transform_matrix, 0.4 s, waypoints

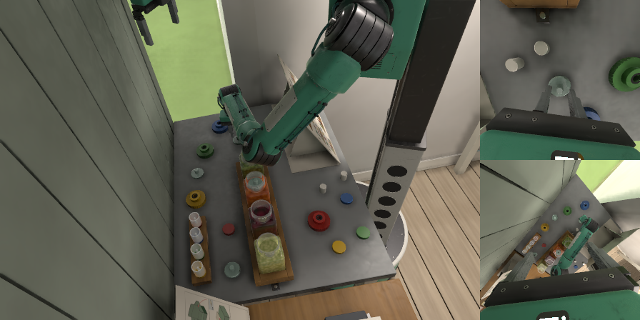R 594 187 613, 0 0 -100, -20 -98 0, 110. L 509 15 45, 0 0 -100, 96 26 0, 34. Base. Camera 63 951 1062, 29 -59 -75, -95 -30 -13
right matrix: 0.979 -0.202 0.004 0.594 -0.202 -0.979 0.000 0.187 0.004 0.000 -1.000 0.613; gripper: 0.110
left matrix: -0.262 0.965 -0.001 0.509 0.965 0.262 0.004 0.015 0.004 0.000 -1.000 0.045; gripper: 0.034
base: 0.000 0.000 0.000

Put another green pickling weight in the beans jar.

right matrix: 0.979 -0.202 0.004 0.594 -0.202 -0.979 -0.001 0.187 0.004 0.000 -1.000 0.613
left matrix: -0.263 0.965 0.001 0.508 0.965 0.263 0.002 0.015 0.002 0.002 -1.000 0.030
